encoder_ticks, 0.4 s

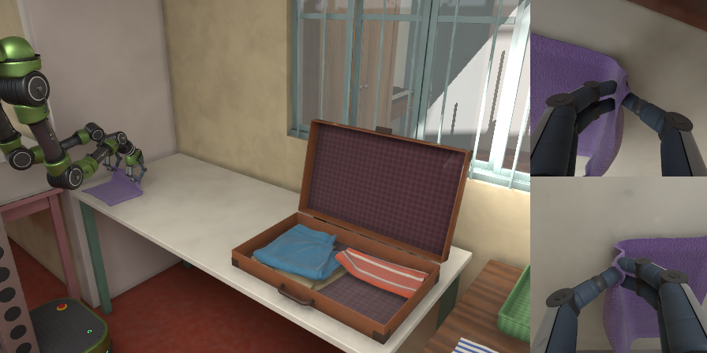R joints -24 10 93 -19 -64 -152, 567 -46 857, 4 0 -100, -100 3 -4, 0, tips 0 -7 141, 12 7 144, -12 7 143. L joints -8 6 97 -13 -62 -160, 575 176 857, 5 -1 -100, 98 18 4, 1, tips 0 9 142, 12 -9 144, -12 -9 143. Torso joints 664. Base. Camera -509 -1820 1699, 69 61 -39, 66 -75 -2
1779,2156,3102,1835,1322,316,0,0,-7,141,12,7,144,-12,7,143,1960,2113,3156,1900,1338,228,1,0,9,142,12,-9,144,-12,-9,143,664,0,0,2048

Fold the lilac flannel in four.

1749,2093,3211,1803,1302,338,0,0,14,128,12,-10,135,-12,-11,135,1951,2042,3269,1888,1330,233,0,0,-14,128,12,9,135,-12,8,136,664,0,0,2048
